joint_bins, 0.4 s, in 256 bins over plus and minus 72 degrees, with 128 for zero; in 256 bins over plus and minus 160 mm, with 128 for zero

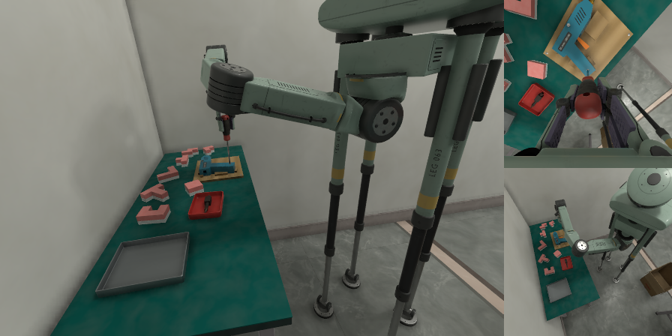R joints 27 105 76 95 74 101 -40, 345 -493 209, 0 -1 -100, -100 -8 0, 31. Torso joints 604. Base. Camera 828 260 414, -57 -72 -41, -76 65 -7

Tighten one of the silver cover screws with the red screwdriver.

128 129 129 128 128 127 220 48 128 128 128 128
